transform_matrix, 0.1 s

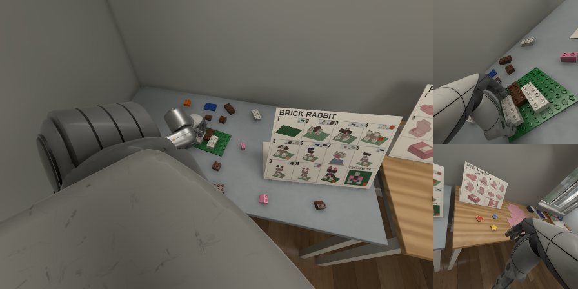R 588 -382 355, 0 0 -100, 100 -2 0, 104, tips 9 -10 133, 25 112 135, 7 113 135, -11 113 131. L 350 567 33, -1 -1 -100, -84 -54 1, 57, tips 13 -14 134, 25 -87 135, 7 -88 135, -11 -47 60. Base. Head 55 55. Camera 94 59 767, 33 47 -82, 82 -57 0
right matrix: 0.020 1.000 -0.002 0.588 1.000 -0.020 -0.001 -0.382 -0.001 -0.001 -1.000 0.355; gripper: 0.104; thumb: 0.009 -0.010 0.133; index: 0.025 0.112 0.135; middle: 0.007 0.113 0.135; ring: -0.011 0.113 0.131
left matrix: 0.538 -0.843 -0.009 0.350 -0.843 -0.538 -0.009 0.567 0.002 0.012 -1.000 0.033; gripper: 0.057; thumb: 0.013 -0.014 0.134; index: 0.025 -0.087 0.135; middle: 0.007 -0.088 0.135; ring: -0.011 -0.047 0.060
base: 0.000 0.000 0.000
head: 0.959 0.961

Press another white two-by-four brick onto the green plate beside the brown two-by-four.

right matrix: 0.020 1.000 -0.001 0.588 1.000 -0.020 0.000 -0.382 0.000 -0.001 -1.000 0.355
left matrix: 0.538 -0.843 -0.010 0.349 -0.843 -0.538 -0.009 0.569 0.003 0.013 -1.000 0.031; gripper: 0.042; thumb: 0.015 -0.061 0.119; index: 0.023 -0.063 0.130; middle: 0.006 -0.064 0.129; ring: -0.012 -0.046 0.060
